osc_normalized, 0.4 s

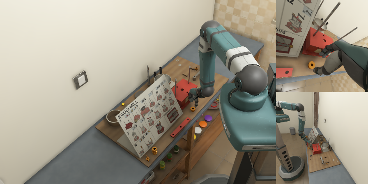R 192 -398 95, 0 0 -100, 28 -96 0, 49, tips 15 15 124, 24 79 125, 6 78 125. Base. Camera 412 760 1378, 7 -70 -71, -100 -2 -8

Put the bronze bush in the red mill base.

[0.006, 0.006, -0.273, 0.000, 0.000, 0.000, -0.02, 0.000, 0.000, 0.000, 0.000, 0.000, 0.000, 0.000, 0.000, 0.000, 0.000, 0.000, 0.000]
